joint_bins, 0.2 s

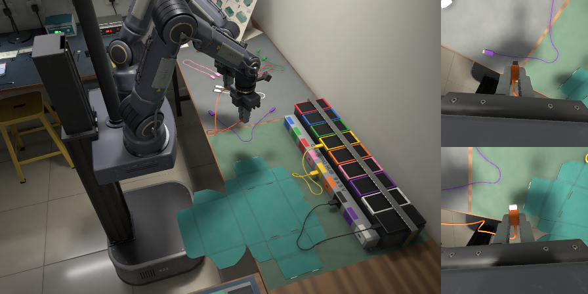R joints -22 24 -16 112 -18 49 1, 411 -180 182, 0 0 -100, 31 -95 0, 15. L joints -34 37 -6 102 -17 52 66, 417 23 181, 0 0 -100, 42 -91 0, 12. Torso joints 553. Base. Camera 65 -1074 998, 19 68 -71, 96 -29 -2

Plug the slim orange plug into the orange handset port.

129 130 118 121 134 130 157 0 131 131 139 124 122 132 96 0 128 128 128 128
